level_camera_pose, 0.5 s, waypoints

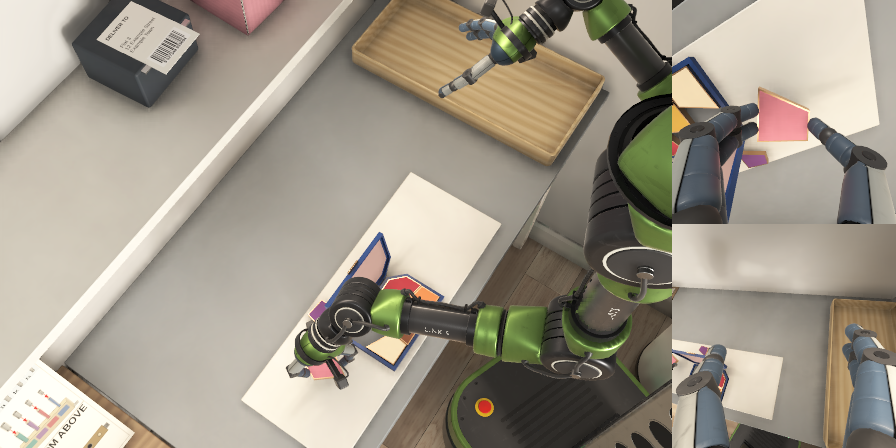R 187 1102 862, -68 70 21, 35 7 93, 126, tips 0 -75 146, 12 74 147, -12 74 147. L -62 1390 396, 0 100 0, -91 0 -42, 53, tips 0 35 145, 12 -35 147, -12 -36 146. Base. Camera 1457, -2 90 44, 100 3 0
R547775466432570521535507593126t500500500i500500500m500500500 L484847349500600500409500458053t500500500i500500500m500500500 B500500500

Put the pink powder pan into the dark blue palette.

R547775466432570521535506593126 L506853368499600500430500428038t500494499i500505499m500505500
